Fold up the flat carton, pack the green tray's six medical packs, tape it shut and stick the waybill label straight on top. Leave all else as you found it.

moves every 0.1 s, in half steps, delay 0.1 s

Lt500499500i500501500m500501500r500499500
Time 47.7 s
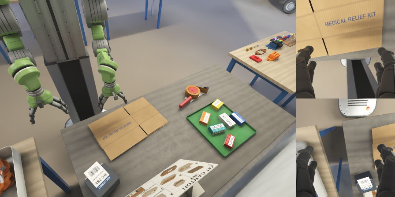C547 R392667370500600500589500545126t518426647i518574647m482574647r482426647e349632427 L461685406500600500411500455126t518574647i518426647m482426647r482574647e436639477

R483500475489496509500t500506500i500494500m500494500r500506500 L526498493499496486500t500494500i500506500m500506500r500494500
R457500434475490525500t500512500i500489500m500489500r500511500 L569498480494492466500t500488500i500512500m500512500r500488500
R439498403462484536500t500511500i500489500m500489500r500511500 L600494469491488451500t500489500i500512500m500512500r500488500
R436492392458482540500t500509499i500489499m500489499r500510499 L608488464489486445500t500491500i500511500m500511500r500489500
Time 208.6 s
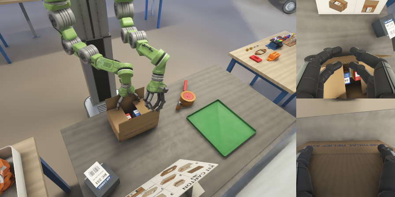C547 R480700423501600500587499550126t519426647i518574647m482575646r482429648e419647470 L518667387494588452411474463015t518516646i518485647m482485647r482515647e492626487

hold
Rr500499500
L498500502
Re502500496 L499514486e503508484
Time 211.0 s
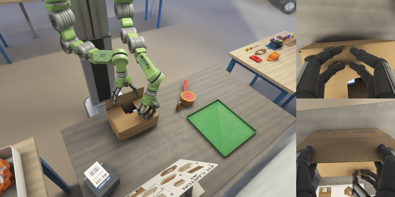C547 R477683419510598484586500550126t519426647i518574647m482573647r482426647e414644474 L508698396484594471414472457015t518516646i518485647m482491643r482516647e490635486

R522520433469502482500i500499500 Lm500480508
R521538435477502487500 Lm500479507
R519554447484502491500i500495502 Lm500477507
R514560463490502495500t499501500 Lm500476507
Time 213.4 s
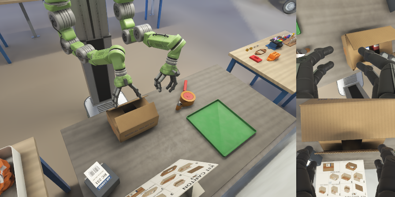C547 R482674405522591463587500550126t519426646i518574647m482573647r482426647e413648473 L535664424486593467407476471049t518533646i518467647m482466647r482533647e498623503

L576520612494518492500
L576526610494518492500
L576530608495518490500
L576534606495518490500
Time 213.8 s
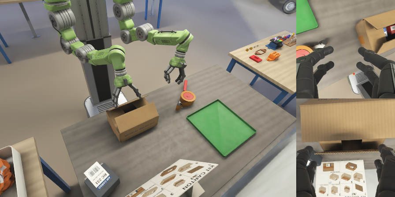C547 R482674405522591463587500550126t519426646i518574647m482573647r482426647e413648473 L551668446488592463403480484049t518533646i518467647m482467647r482533647e502628517

L577538604495518490500
L577542602495520490500
L575548600493520490500
L575552596493520490500
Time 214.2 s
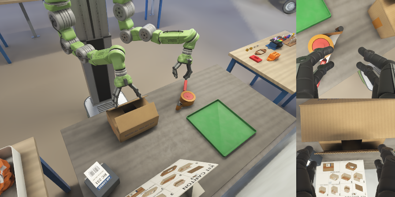C547 R482674405522590463587500550126t519426646i518574647m482573647r482426647e413648473 L567676467489591461401487498049t518533646i518467647m482467647r482533647e507633527

L571560594493520490500
L567568588493520488500
L556584575491520487500
L543602558491520487500
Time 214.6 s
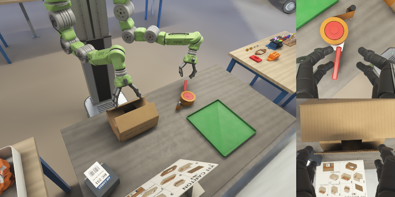C547 R482674405522590463587500550126t519426646i518574647m482573647r482426647e413648473 L582690485489590457401494513049t518533646i518467647m482467647r482533647e515639534

L524588537493516490500
L509548517
L500510502500502496500
hold
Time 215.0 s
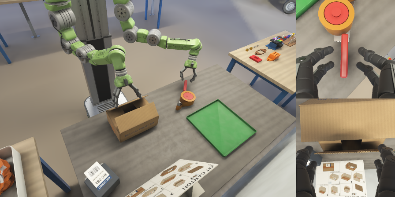C547 R482674405521591463587500550126t519426646i518574647m482573647r482426647e413648473 L588704492489588454402500522049t518533646i518467647m482467647r482533647e519647538

hold
hold
L498498500
R500498502 L498498498
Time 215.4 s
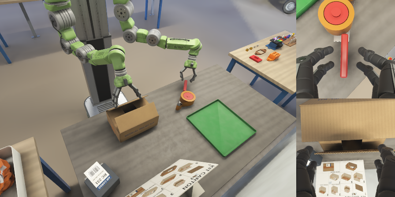C547 R482674405522590463587500550126t519426646i518574647m482573647r482426647e413648473 L587704492490588454403500522049t518533646i518467647m482467647r482533647e518647538

hold
hold
hold
L495516490t500495500i500505500m500505500r500495500
L493538480
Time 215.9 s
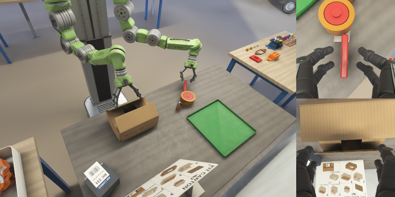C547 R482674405521591463587500550126t519426646i518574647m482573647r482426647e414648473 L587704491490588454402500522049t518533646i518467647m482467647r482533647e518647538

R498498500 L493548476t500495500i500505500m500505500r500495500
L495542478i500504499m500505499r500495499
L493534480t500490498i500514496m500515496r500485496
L493528484t500498499i500504499m500504499r500496499
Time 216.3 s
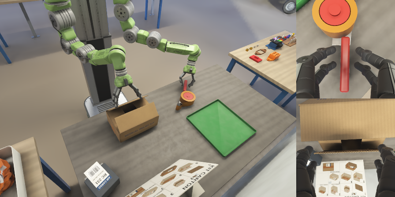C547 R482674405521591463587500550126t519426646i518574647m482573647r482426647e414648473 L587714486489588454403500522038t518527646i518473646m482473646r482526646e519651536

L493526488t500493498i500510498m500510498r500490498
L495524490t500504501i500494502m500494502r500507502
L496514492
Lm500493502
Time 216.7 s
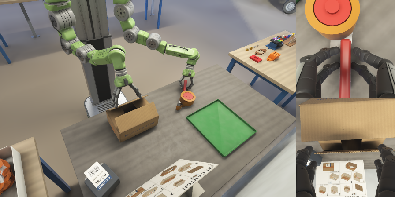C547 R482674405522590463587500550126t519426646i518574647m482573647r482426647e414648473 L586719484489588454403500522028t518523645i518479645m482479646r482521645e519653535

hold
Lt500498500i500502500m500503500r500497500
Lt500496500i500504500m500505500r500495500
Lm500505500
Lt500496500i500504500m500505500r500495500
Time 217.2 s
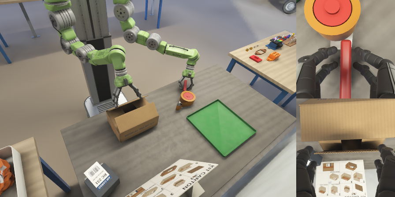C547 R482674405522590463587500550126t519426646i518574647m482573647r482426647e414648473 L586719483490588454402500522032t518524646i518476646m482477647r482523646e519653534

Lt500496500i500504500m500505500r500495500
Lt500496500i500504500m500505500r500495500
Lt500496500i500504500m500505500r500495500
Lt500496500i500504500m500501500r500501500
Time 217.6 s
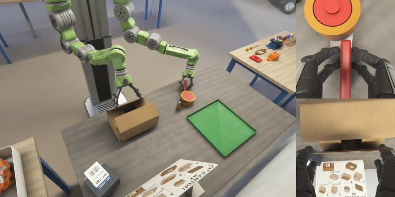C547 R482674405521591463587500550126t519426646i518574647m482573647r482426647e414648473 L586719483490588454402500522021t518518646i518481646m482482647r482518647e519653534

Lt500501500i500504500r500501499
Lt500495498i500508497m500510496r500490496
Lt500484493i500523490m500526488r500474489
Lt500473487i500535480m500537478r500462479
Lt500472485i500537477m500540475r500460476
Lr500461477
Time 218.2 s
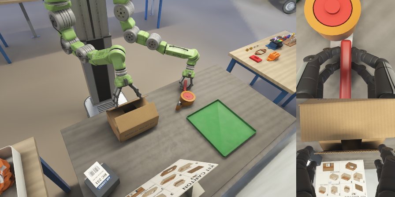C547 R482674405521591463587500550126t519426646i518574647m482573647r482426647e414648473 L586719483489588454402500522016t518516646i518484646m482484646r482516646e519653534

hold
Lt500474486
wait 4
L496496502
hold
hold
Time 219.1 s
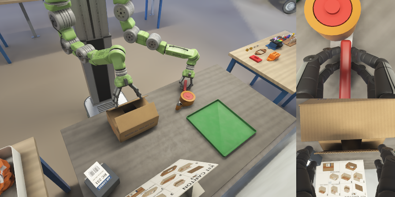C547 R482674405521591463587500550126t519426646i518574647m482573647r482426647e414648473 L586719483490588454403500522015t518516645i518484646m482484646r482516646e519653534

hold
L498478500
L498458500
L498436500
R496496504502502498500t500504500i500497500m500498499r500503500 L494420498
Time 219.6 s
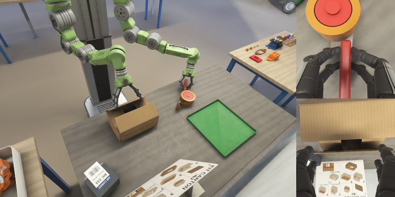C547 R482674405521591463587500550126t519426646i518574647m482573647r482426647e414648473 L586716483490589455402500522015t518516646i518484646m482484646r482516645e518652534

R499492510512510493500t500510500i500491500m500492499r500509500 L486402491498502498500
R503486514525518485500t500513501i500488500m500489500r500512500 L477392479
R507480520537528478500t500511501i500489500m500489500r500511500 L466386464498504496500
R507476528546534472500t500508500i500489500m500489500r500511500 L454386454498506496500
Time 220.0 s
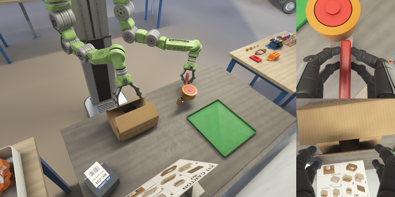C547 R483673407524592469589492544115t519435647i518566647m482566647r482435647e414645472 L584698481491589455403501523015t518516645i518484646m482484646r482516646e516645534

R504476534550538471500t500505500i500489500m500489500r500511500 L443388441498508494500
R502478538550538471500t500504500i500489500m500489500r500511500e483490487 L435394436498510492500e469474474
R498482540548536472500t500505500i500490500m500490500r500510500 L429400432499512488500e470488470
R498484542546534472500t500507500i500496500m500496500r500504500 L428404430501514486500
